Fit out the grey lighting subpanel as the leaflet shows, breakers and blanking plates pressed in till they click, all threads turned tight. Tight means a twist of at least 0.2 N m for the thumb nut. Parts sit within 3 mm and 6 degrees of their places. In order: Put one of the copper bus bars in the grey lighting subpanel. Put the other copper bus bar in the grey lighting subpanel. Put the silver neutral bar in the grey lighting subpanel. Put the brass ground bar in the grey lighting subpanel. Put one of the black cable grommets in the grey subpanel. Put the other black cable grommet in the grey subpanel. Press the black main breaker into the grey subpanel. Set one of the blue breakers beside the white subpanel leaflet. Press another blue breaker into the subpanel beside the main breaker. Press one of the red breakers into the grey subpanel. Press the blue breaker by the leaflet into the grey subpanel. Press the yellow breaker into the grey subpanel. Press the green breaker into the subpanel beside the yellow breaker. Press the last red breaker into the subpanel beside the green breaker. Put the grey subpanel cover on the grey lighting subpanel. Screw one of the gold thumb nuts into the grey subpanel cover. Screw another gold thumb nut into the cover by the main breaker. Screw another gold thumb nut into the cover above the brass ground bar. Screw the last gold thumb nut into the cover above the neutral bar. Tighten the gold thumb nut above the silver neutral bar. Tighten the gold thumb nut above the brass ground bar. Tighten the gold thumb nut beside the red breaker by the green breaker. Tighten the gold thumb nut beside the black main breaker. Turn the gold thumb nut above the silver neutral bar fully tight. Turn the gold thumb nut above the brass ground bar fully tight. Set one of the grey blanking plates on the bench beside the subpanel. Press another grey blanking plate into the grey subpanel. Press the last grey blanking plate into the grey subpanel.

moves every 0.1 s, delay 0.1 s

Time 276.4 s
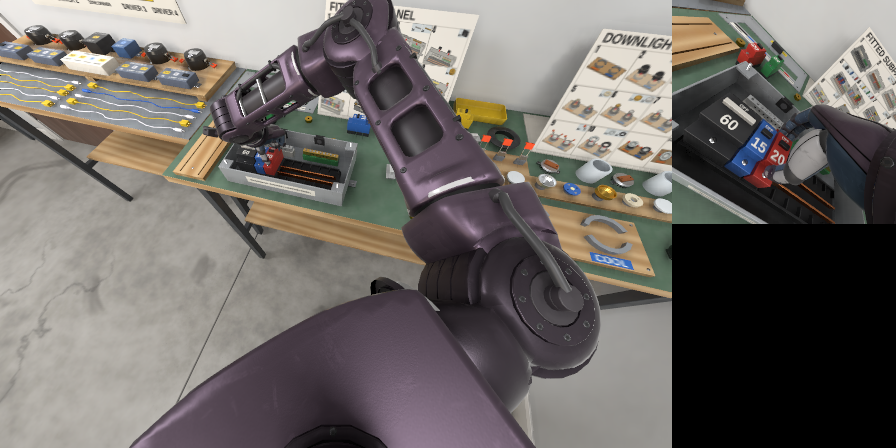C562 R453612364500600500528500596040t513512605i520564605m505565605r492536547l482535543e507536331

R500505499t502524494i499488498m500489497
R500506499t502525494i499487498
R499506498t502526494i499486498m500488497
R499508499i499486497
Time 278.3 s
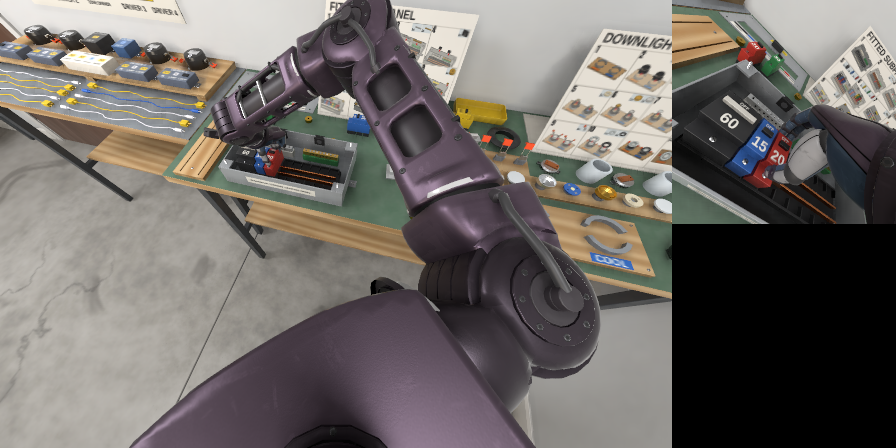C562 R454612364500600500528500596041t512511605i520565606m506565606r492536547l482535543e506536330

Rt500491500i500510500m500510500r500500501l500500501
Ri500510500r500497503l500499503
Rt501495500i500506500r500499505
Rr500499503l501499505
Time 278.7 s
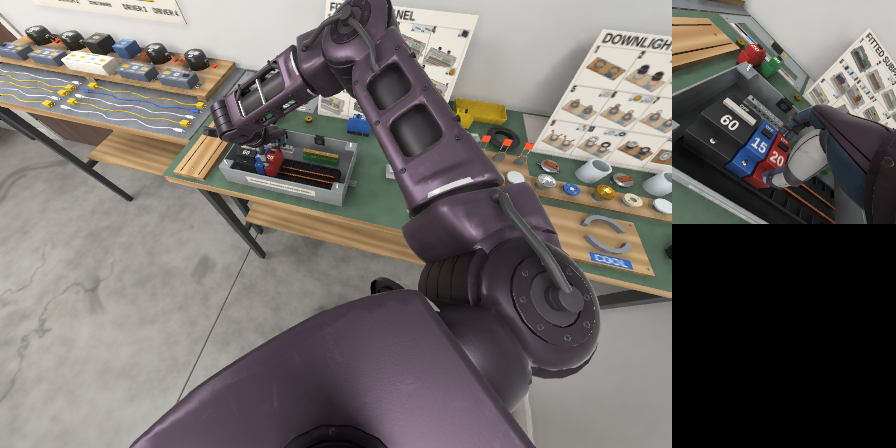C562 R453612365500600500528500596059t512503605i520574606m506574606r492534549l482534545e506536331

Rr500500502
Rt500501500r500501503l500499503
R500494498
R501484499r500500503l500500501
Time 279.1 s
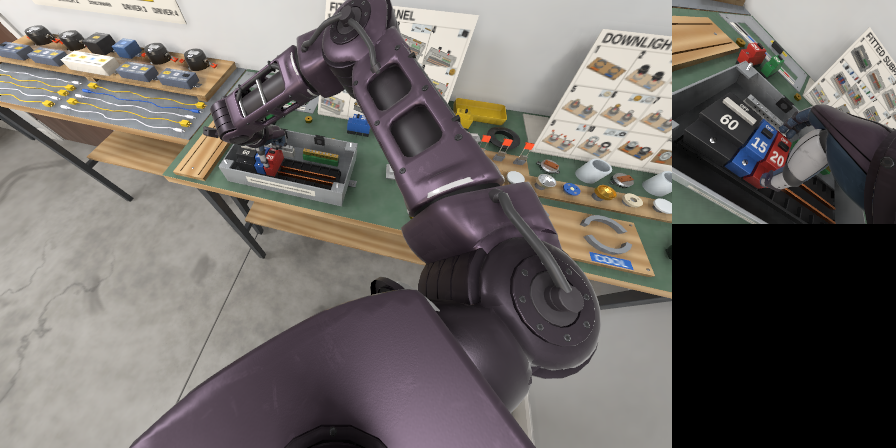C562 R453612365500600500528500596059t513503605i520575606m506575606r492534553l482533549e506535331

R508480504500493500500m500499500
R521484512500483500500
R533493518500474500500
R539500521500470500500e564510509
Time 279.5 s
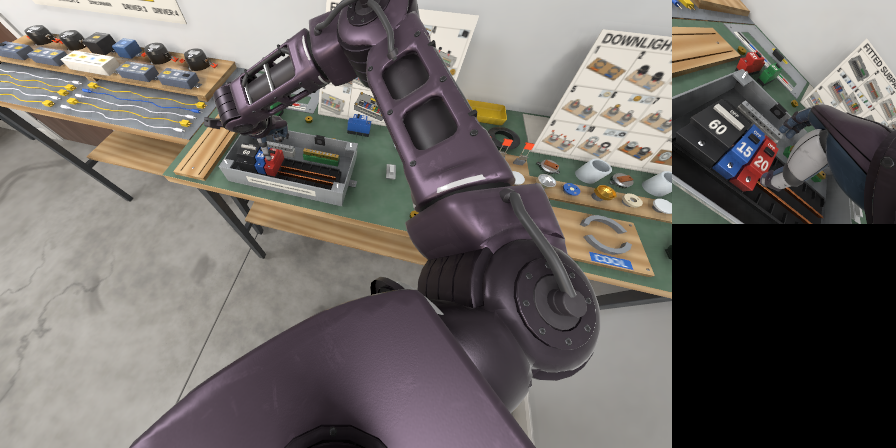C562 R459606368500600500513500599059t513504605i520575606m506575606r492534555l482533550e519531333

R539503522500469500500e566517505
R539504522500469500500e560516500
R538504521500469500500e555514495
R539504522500469500500
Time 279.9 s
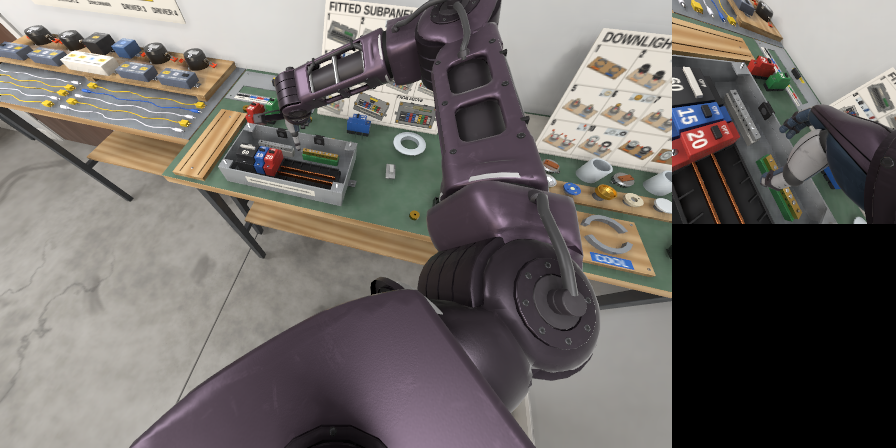C562 R474607377500600499470501595058t513504605i520575606m506574606r492534555l482533550e543537333

R538504521500470500500
R536504520500471500500
R532502519501474500500
R527502516501478500500
